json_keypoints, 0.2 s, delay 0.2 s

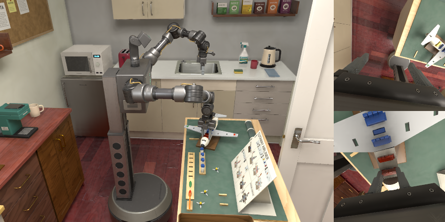R 528 -188 110, 0 0 -100, 94 -33 0, 36. L 524 354 384, 0 0 -100, 0 -100 0, 110. Base. Camera 377 -1685 1080, -6 88 -46, 100 6 -2
{"right": {"points": [528.2, -187.8, 229.7, 501.8, -178.4, 109.7, 554.4, -197.1, 109.7]}, "left": {"points": [524.2, 354.3, 503.8, 524.1, 289.3, 383.8, 524.2, 419.3, 383.8]}, "base": [0.0, 0.0, 0.000]}

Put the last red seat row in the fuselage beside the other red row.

{"right": {"points": [527.3, -187.8, 218.5, 503.7, -179.5, 98.5, 550.6, -196.2, 98.5]}, "left": {"points": [524.1, 354.5, 503.8, 524.1, 289.5, 383.8, 524.2, 419.5, 383.7]}}
